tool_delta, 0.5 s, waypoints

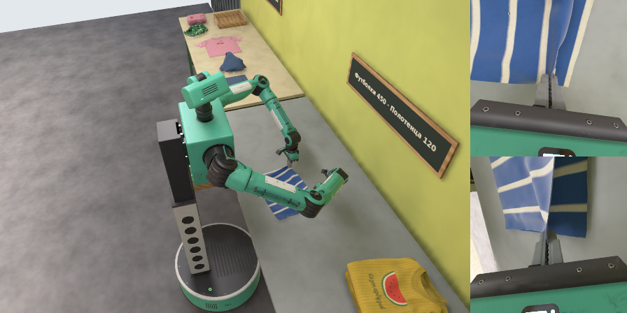R 332 1438 1190, -60 80 -4, 74 57 36, 2. L 240 1433 1461, -5 100 -2, -33 0 95, 2. Base. Camera 2297, -4 68 74, 100 6 0

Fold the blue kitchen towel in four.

R499517504501498500503 L488502513500498499498
